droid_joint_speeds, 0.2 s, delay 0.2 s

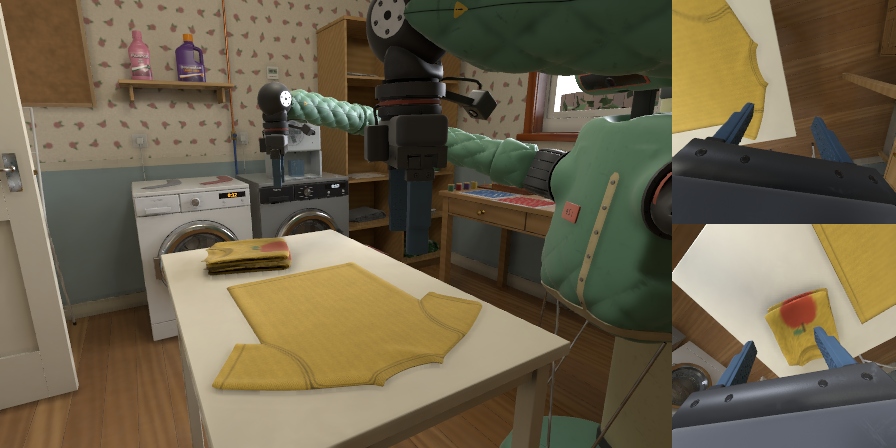R joints 110 43 -96 89 -76 98 -132, 845 -251 213, 0 0 -100, 3 100 0, 81. L joints 131 64 -112 112 111 -97 44, 661 388 234, 0 0 -100, 2 100 0, 81. Torso joints 460. Camera 767 789 343, -7 -97 -24, -100 7 -2

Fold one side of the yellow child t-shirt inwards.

[-0.01, 0.05, 0.01, 0.22, 0.04, -0.07, 0.50, 0.69, -0.07, -0.05, 0.09, 0.21, 0.02, 0.07, -0.12, 0.69, 0.000]
